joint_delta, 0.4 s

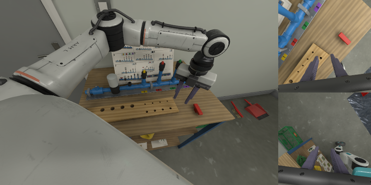R joints 104 85 -78 122 -75 111 -46, 320 -384 193, 1 0 -100, -100 7 -1, 45. L joints 100 12 -98 80 101 -86 65, 486 21 99, -1 1 -100, -3 -100 0, 45. Torso joints 362. Base. Head 33 49. Camera 135 43 468, 55 36 -75, 55 -84 0

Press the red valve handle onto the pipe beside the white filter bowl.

R500501500500501499499500 L447304491217489508718500 B500500500 E500500
